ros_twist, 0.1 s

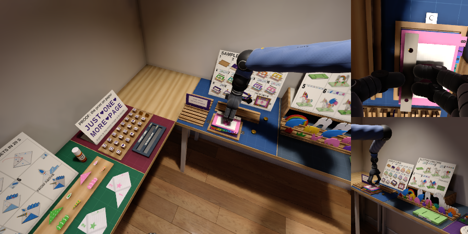R 823 -252 846, 0 0 -100, -95 32 0, 11, tips 0 -19 158, 15 15 160, -15 14 160. Base. Camera 136 1 1594, 65 6 -75, 9 -100 0

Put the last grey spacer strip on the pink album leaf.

twist: {linear: {x: 0.002, y: 0.001, z: -0.009}, angular: {x: -0.03, y: -0.03, z: 0.05}}
gripper: {position: 0.000}
thumb: {thumb_x: 0.000, thumb_y: 0.000, thumb_z: 0.000}
index: {index_x: 0.000, index_y: 0.000, index_z: 0.000}
middle: {middle_x: 0.000, middle_y: 0.000, middle_z: 0.000}
cmd_vel: {linear: {x: 0.000, y: 0.000}, angular: {z: 0.00}}
